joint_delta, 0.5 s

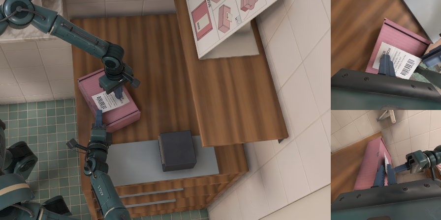R joints 64 47 -113 110 -72 -27 51, 438 -30 854, 56 80 -20, 20 11 97, 9. L joints 93 6 -120 63 117 -58 -38, 540 1 844, -2 -19 -98, -100 -7 3, 0. Torso joints 385. Base. Camera 176 -526 2156, 32 27 -91, 80 -59 11

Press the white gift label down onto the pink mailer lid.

R496543499531466506516501 L495499499496500501497502 B500500500
